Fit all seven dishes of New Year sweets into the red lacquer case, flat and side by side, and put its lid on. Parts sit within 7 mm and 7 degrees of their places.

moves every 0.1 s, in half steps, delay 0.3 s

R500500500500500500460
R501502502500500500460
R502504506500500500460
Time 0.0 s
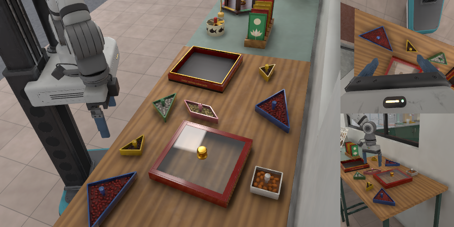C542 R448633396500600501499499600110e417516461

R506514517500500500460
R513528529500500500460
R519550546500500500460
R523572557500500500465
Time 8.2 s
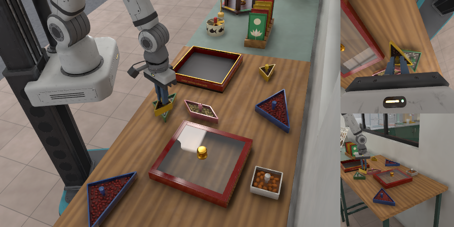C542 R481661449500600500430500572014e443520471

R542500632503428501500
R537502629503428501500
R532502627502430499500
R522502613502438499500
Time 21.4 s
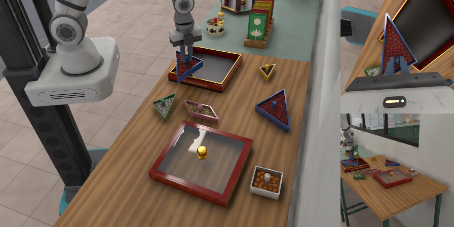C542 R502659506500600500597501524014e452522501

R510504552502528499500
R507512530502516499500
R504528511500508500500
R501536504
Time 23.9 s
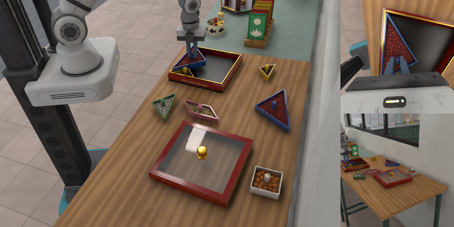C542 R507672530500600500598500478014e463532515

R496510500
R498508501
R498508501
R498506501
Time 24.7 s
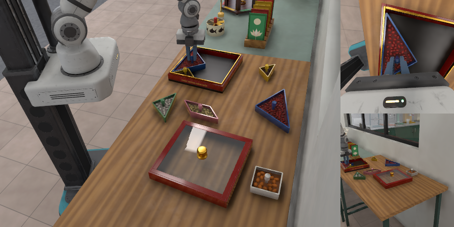C542 R507675530500600500598500478014e465534516

hold
R498498501
hold
hold
R498500501500500500511
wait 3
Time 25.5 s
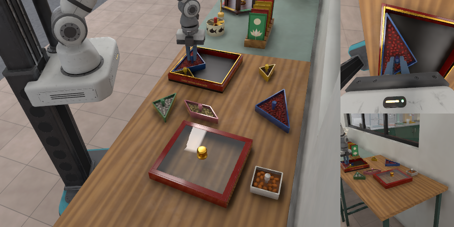C542 R507675530500600500598500478014e465534516

R500498500
R500488500
R501476497
R506464493
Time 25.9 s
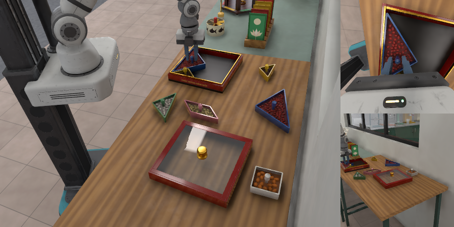C542 R506675530500600500598500478025e465534516

R512460485500500500511
R528472466500502500500
R545488447500506500500
R562498426500508500500
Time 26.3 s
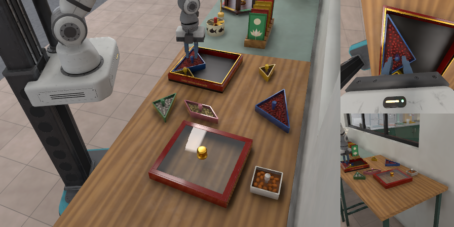C542 R507671530500600500598500478025e463532515

R574500411500508500500
R583500401500508500500
R586500398500510500500
R588500397500510500500
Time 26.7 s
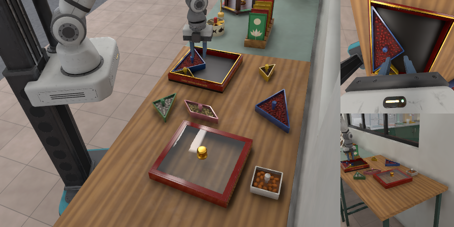C542 R514667522500600501597500475036e464532508

R588500397497510499500
R588500397497510499500
R586500398499508498500
R585500396500508500500
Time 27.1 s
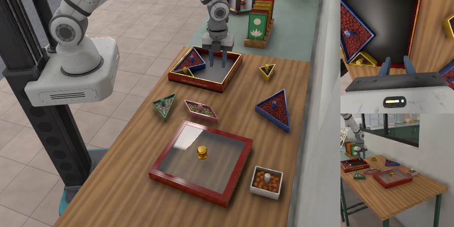C542 R533667499500600501595501468036e473538497

R585500396500510500500
R587500400497510499500
R582500404497510499500
R571500414499508498500
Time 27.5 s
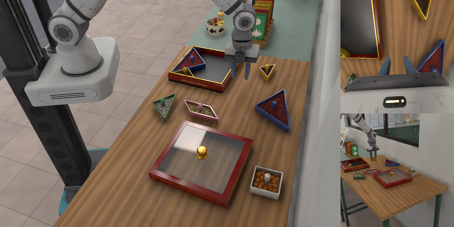C542 R551667478500600501593501462036e481548486

R559502429499506498500
R540508453499504498500
R525514474
R511514490
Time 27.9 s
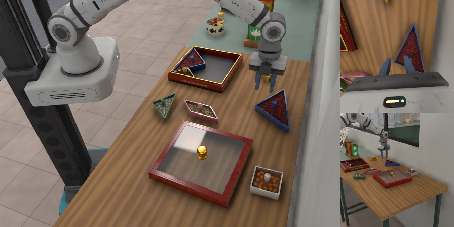C542 R568668458500600501590501456036e489563475

R503510497
hold
hold
hold
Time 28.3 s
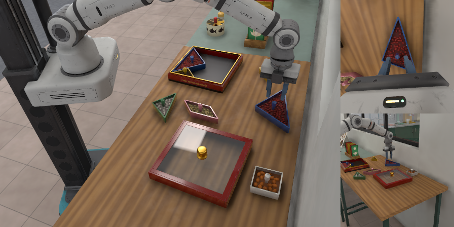C542 R574670451500600501589500454036e492572472

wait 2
R499506498
R499516498
R497526499
R497530499500500500490
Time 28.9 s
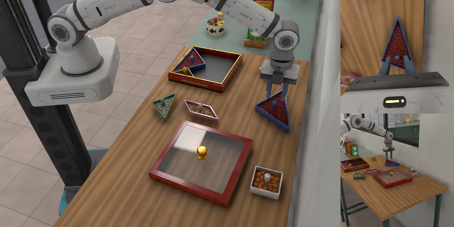C542 R574671451500600500589500454036e492572472

R497528499
R500518500500500500465
R500508500
hold
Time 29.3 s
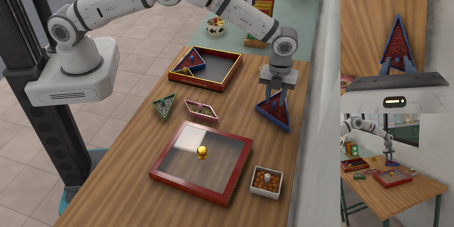C542 R574676451500600500589500454030e493575471

hold
hold
R497492503
R495476508500496500500
R487446524500490500500
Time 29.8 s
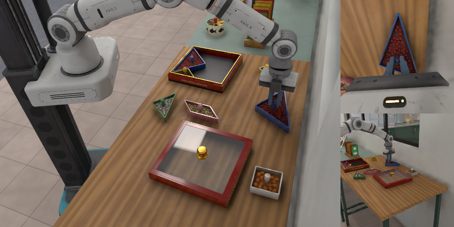C542 R574678451500600500589500454014e494576471

R479424542500482500500
R465432568500472500500
R454456589500462500500
R445480605500456500500
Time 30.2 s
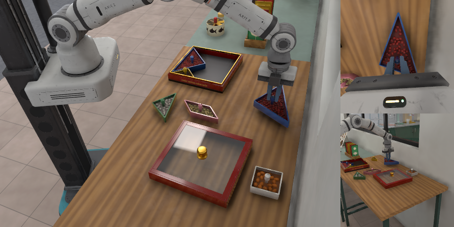C542 R572671454500600501591500459014e492572472

R440490614500452500500
R438496616500450500500
R438498616500450500500
R438498616500452500500
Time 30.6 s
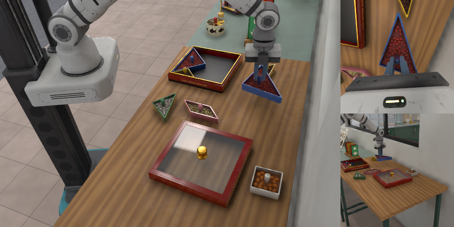C542 R562663473500600500599500485014e486555482

R438498616500452500500
R438496616501450502500
R438498616501450502500
R441498613500452500500
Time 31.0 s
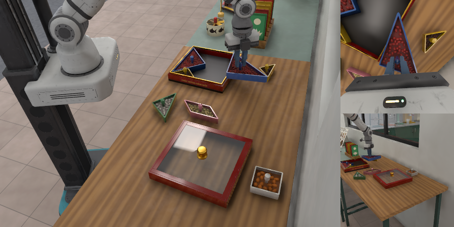C542 R550663497501600500598499521014e479545494

R442498609500454500500
R452496595500460500500
R462496576502468499500
R474498550502480499500
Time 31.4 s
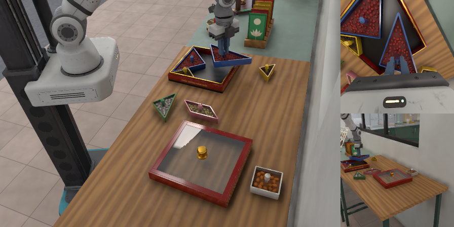C542 R537663521500600500584500554014e473539507

R483502528501488502500
R494508513
R500512504
R500512500
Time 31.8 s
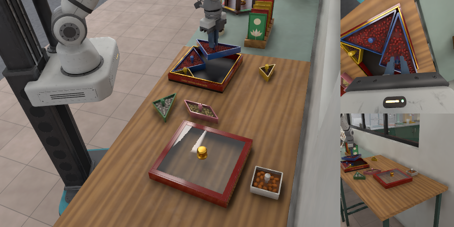C542 R529663535500600500572500570014e468537515

R499506498
hold
hold
R500498500
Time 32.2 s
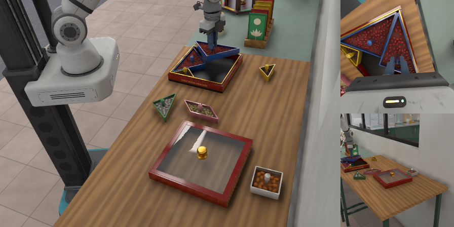C542 R529666536500600500571500571014e469538516

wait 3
R499498503500498500500
R499502503
R499506503
R500508500
R500510500
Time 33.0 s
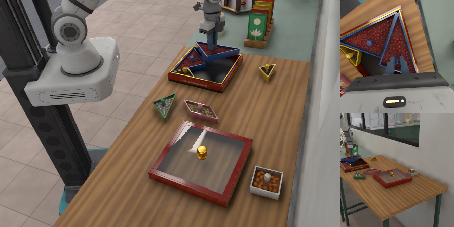C542 R529666536500600500570500571014e470538517

R500510500
R498510501
R498508501
R497508503
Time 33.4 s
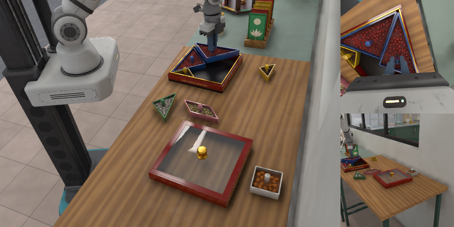C542 R529668536500600500570500571014e471539517

R497508503
R497510503
R497510503
R497510503
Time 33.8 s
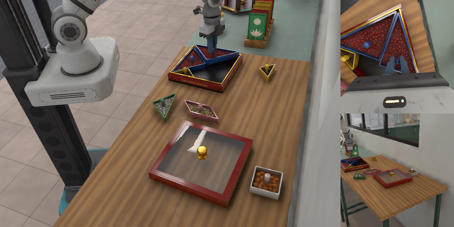C542 R529671537500600500570500571014e472541518

R497508503
R499508503
R501508502
R500506500
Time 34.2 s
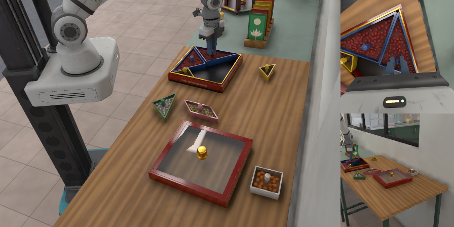C542 R528673537500600500570500571014e473542518

R500504500502500499500
hold
hold
R500498500
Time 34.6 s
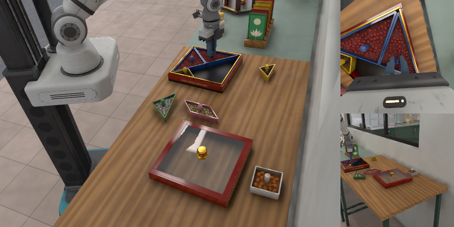C542 R528675537500600500570500571014e474543519

hold
hold
hold
R500500500500500500511
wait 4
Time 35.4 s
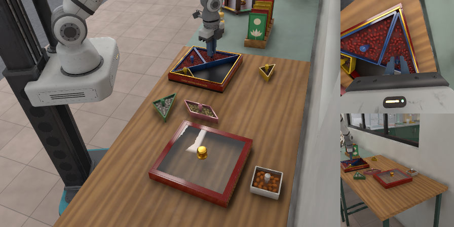C542 R528675537500600501570500571017e474543519

R500492500
R498482501
R497468497
R493458492500500500511
R482466475
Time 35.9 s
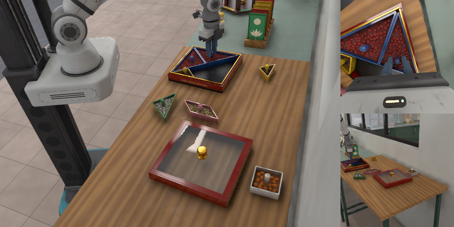C542 R528675537500600501570500571025e473543519

R469484456
R452496433
R439500414
R429500398
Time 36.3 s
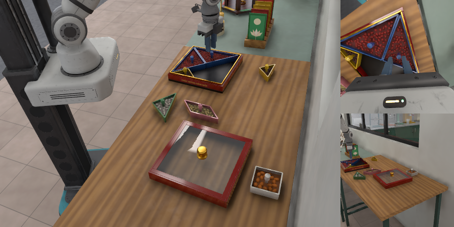C542 R526668535500600501570500571028e469538516

R424500392
R421500390
R421500390
R421500389
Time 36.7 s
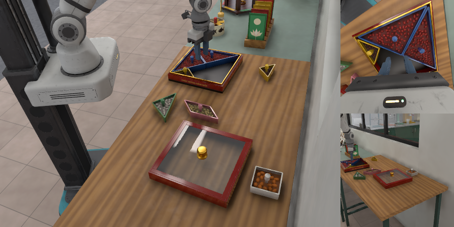C542 R515667518500600501570499571036e464531507

R421500389
R421500390
R425500393497502499500
R432500403
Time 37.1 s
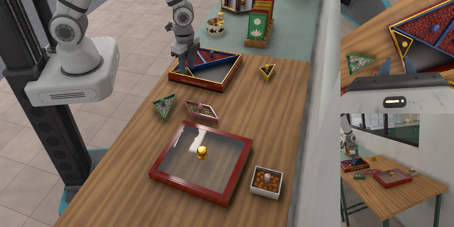C542 R499667496500600501570499571036e457525495

R442502417498500501500
R458508439
R475516462
R489516481
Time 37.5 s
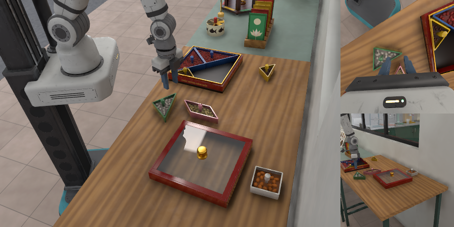C542 R483667474501600501571499571036e450522482

R497512492
hold
R500502500
hold
